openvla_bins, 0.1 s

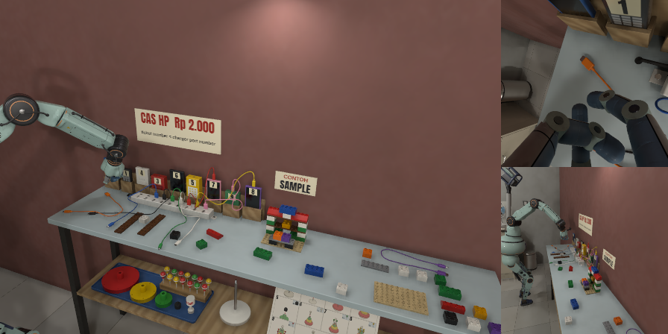R -632 57 1611, -42 55 72, 67 73 -16, 16, tips 0 28 101, 10 6 147, -8 -2 145. Base. Camera 829, 4 -92 -39

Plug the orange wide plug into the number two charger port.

122 132 135 126 133 140 28 128 128 128 128 128 128 128 128 128 128 128 128
